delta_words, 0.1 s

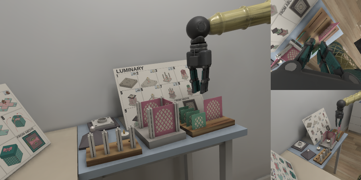R 243 168 736, -1 100 -1, 74 0 -67, 20. Camera 335, -2 20 98, 99 10 0

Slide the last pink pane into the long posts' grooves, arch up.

R right 18 up 1 away 5 cw 9
